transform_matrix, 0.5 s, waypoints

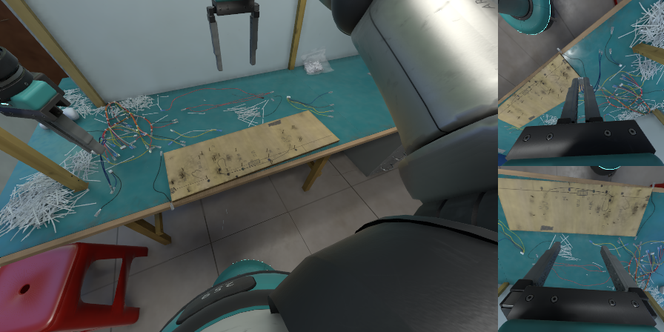R 532 -170 1036, 0 0 -100, 0 100 0, 80. L 409 186 975, 10 -6 -99, 49 87 0, 9. Camera 78 -27 1228, 55 -21 -81, -37 -93 0
right matrix: -1.000 0.000 0.001 0.532 0.000 1.000 0.000 -0.170 -0.001 0.000 -1.000 1.036; gripper: 0.080
left matrix: -0.863 0.495 0.105 0.409 0.491 0.869 -0.058 0.186 -0.119 0.002 -0.993 0.975; gripper: 0.009

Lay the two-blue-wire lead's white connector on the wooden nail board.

right matrix: -1.000 0.000 0.001 0.533 0.000 1.000 0.000 -0.170 -0.001 0.000 -1.000 1.035
left matrix: -0.868 0.476 0.142 0.430 0.470 0.880 -0.073 0.024 -0.159 0.004 -0.987 0.963; gripper: 0.000
